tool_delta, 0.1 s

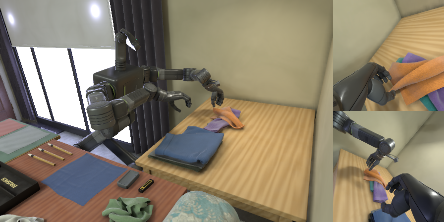R 56 476 1137, 45 88 15, 84 -47 28, 36, tips 15 21 124, 21 72 125, 4 73 125, -12 73 121, -27 76 109. L 277 552 1329, -3 100 -2, -84 -3 -54, 30, tips 15 -25 124, 21 -70 125, 4 -70 125, -12 -70 121, -28 -72 110. Base. Camera 1413, -3 40 92, 100 7 0

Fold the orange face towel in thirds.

R500500500500500500501t500500500i500500500m500501500r500500500l500500500 L500500503500500500499t500500500i500500501m500500500r500500500l500500500 B500500500
